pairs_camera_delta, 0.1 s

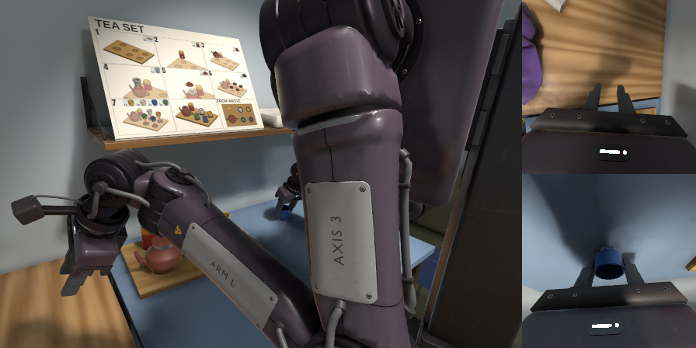R 86 141 1095, -27 74 61, -84 13 -53, 50. L -304 165 456, -55 77 33, -48 -61 63, 30. Base. Camera 502, 5 -95 -31

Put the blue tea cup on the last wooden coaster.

R: position x=+0 y=-13 z=-5 rotation rx=-0.1 ry=+0.0 rz=+0.1 grip=-6 | base forward=+0 left=+0 turn_left=+0.0
